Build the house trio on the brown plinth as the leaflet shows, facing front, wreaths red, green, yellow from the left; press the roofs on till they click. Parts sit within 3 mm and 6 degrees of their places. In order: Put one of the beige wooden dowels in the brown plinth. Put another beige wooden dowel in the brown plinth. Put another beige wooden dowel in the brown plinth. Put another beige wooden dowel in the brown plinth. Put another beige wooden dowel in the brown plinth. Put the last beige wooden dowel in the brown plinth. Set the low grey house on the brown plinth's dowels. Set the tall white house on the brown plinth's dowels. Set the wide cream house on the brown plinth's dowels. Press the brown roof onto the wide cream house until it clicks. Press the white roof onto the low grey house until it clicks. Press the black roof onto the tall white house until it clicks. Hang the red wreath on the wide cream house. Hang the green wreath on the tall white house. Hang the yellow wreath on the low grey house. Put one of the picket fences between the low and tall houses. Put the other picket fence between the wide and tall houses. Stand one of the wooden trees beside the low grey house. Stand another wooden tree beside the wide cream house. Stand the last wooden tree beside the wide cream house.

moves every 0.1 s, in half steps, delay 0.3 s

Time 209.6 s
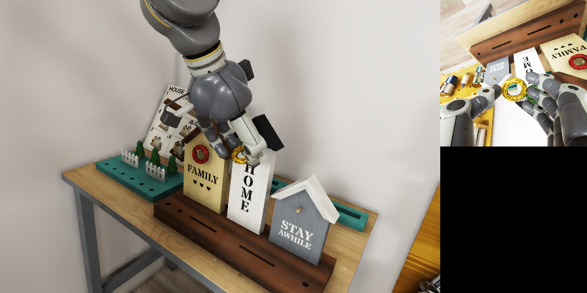C522 R522550371543583536447491584047t500466675i530529677m500536678r470529677e437431293

R536542488511480469500
R538546484513482467500
R535548483513482467500
R533548484510484467500
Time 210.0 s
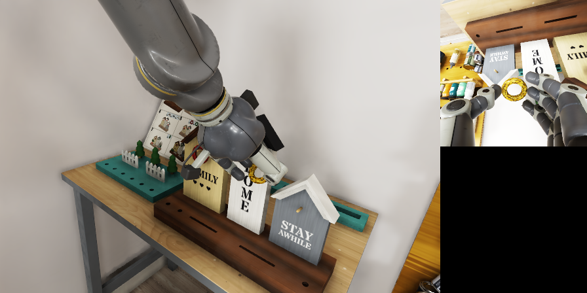C522 R531560368554566552432498573047t500466675i530529677m500536678r470529677e446434297

R533550484510484467500
R532548486510484467500
R532546486510484467500
R527540489511484469500
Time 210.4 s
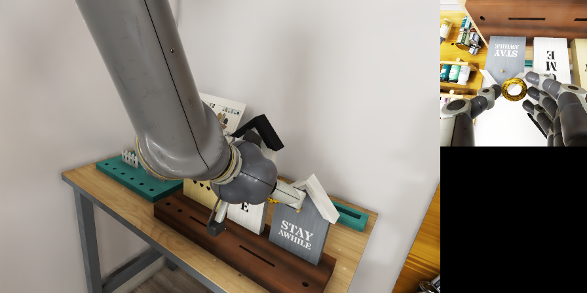C522 R538568366559551563425508565047t500466675i530529677m500536678r470529677e465445303

R522534493512484470500
R516526495511486474500
R512518499507488480500
R506508501505492486500
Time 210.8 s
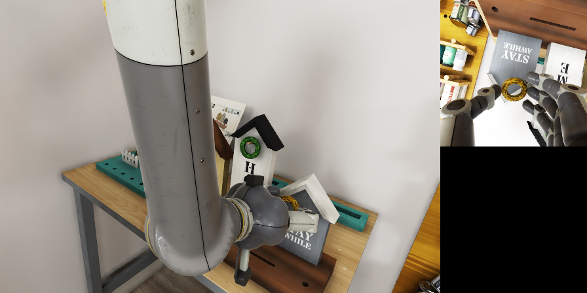C522 R544577364561531573421521557047t500466675i530529677m500536678r470529677e485461304

R503504500504496492500
R501502502502498496500
hold
R500500500
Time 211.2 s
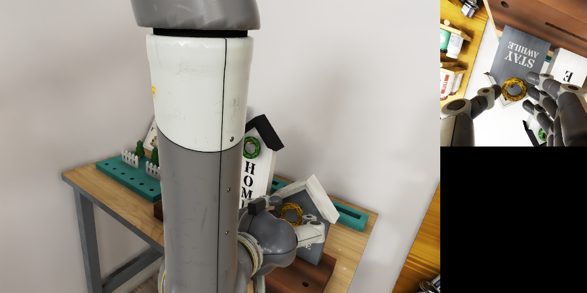C522 R546580364558520579420529552047t500466675i530529677m500536678r470529677e492469302

hold
Rt500505499m500492498
R506502505t500503500m500493499
R511504511i500501501r500501501
R515508516t500502500m500494499
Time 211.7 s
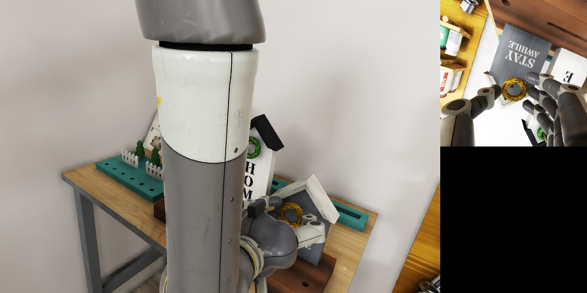C522 R546580364558519579420530552047t500466675i530529677m500536678r470529677e492470302

R516510518i500502501r500501501
R513510517i500501500r500501500
R511508514m500495499
R505506506
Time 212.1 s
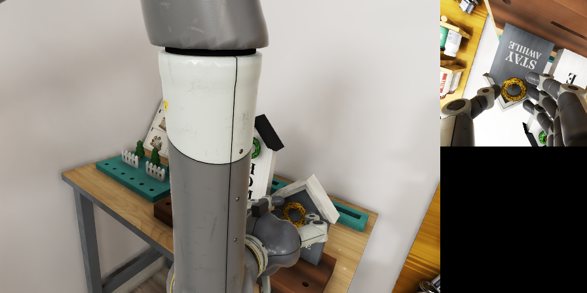C522 R549582366558519579420530552047t500465676i530530678m500536678r470530678e493472304

R501504502
R500502500t500502500
hold
hold
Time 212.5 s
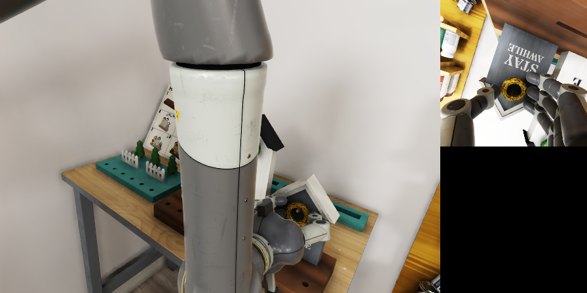C522 R551583369558519579420530552048t500465676i530531678m500536678r470531678e494473305

Rt500501500m500498500
Rt500499500i500501500m500503501r500502500
Rt500495500i500506500m500506501r500506500
Rm500504500
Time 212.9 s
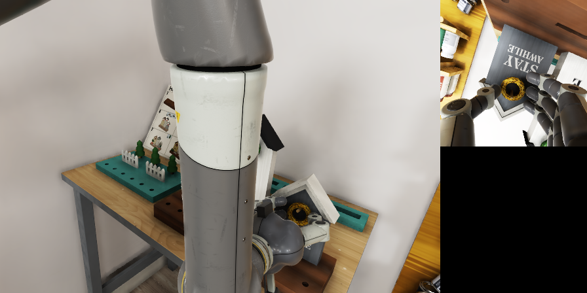C522 R551583369558519579420530552043t500466676i530531678m500532677r470531678e494473305

hold
hold
hold
hold
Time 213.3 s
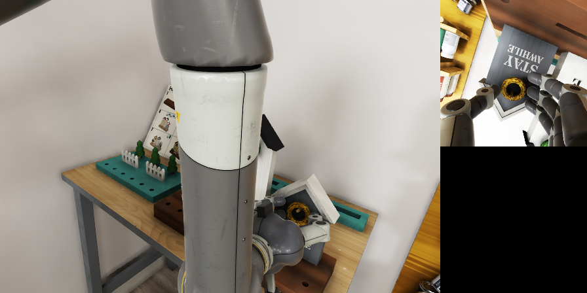C522 R551583369558519579420530552051t500462676i530536678m500536678r470536678e494473305

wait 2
R499500498
R495498494
R491498489
R489496486
R491496489
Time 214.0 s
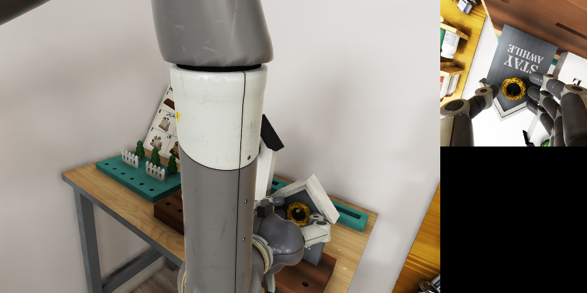C522 R551583369558519579420530552052t500461676i530537678m500537678r470537678e494473305

hold
hold
hold
R500500500501500502500
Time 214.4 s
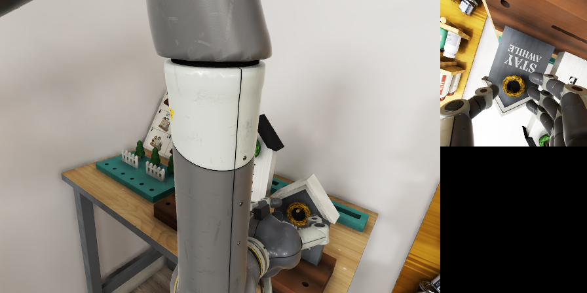C522 R549583366558519579420530552052t500461676i530537678m500537678r470537678e494472304

R499500498504502505500
R497500500506502508500
R497500500507502510500
R500500500507504510500
R500500500510504510500
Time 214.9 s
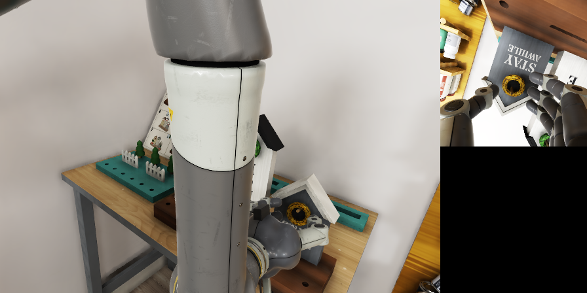C522 R549583366558519579419527553052t500461676i530537678m500537678r470537678e494472303

R497498500510504510500
R497498500507502510500
R497498500507502510500
R499500498509504511500
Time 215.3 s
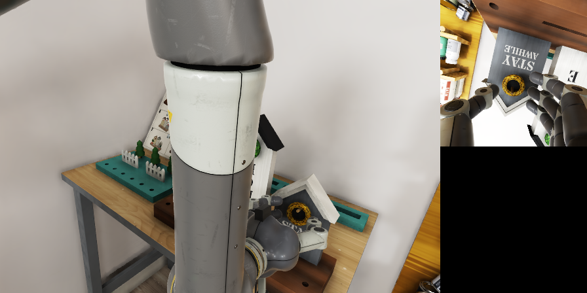C522 R548583366559518579419516557052t500461676i530537678m500537678r470537678e495473301

R499500498509504511500
R498500501507502510500
R498500501506502508500
R499500498505502506500
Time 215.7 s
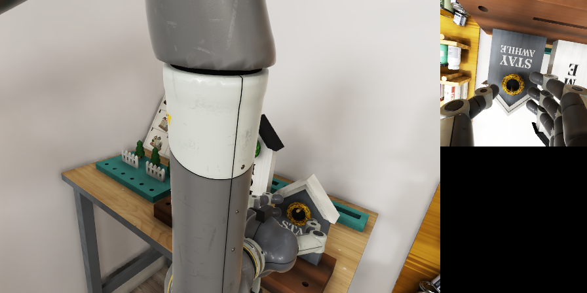C522 R548582366559518578420507559052t500461676i530537678m500537678r470537678e495473299

R499500498
hold
Rt500505500i500496500m500496500r500496500
Rt500513500i500488500m500488500r500488500
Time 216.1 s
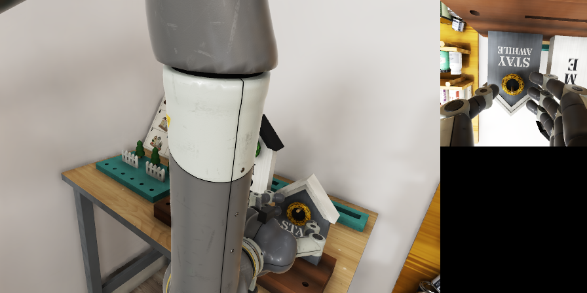C522 R548582366560518578420500561052t500461676i530537678m500537678r470537678e496473298

Rm500488500
Rt500513500i500488500m500488500r500488500
Rt500513500i500488500m500488500r500488500
Rt500502500i500499500m500499500r500499500
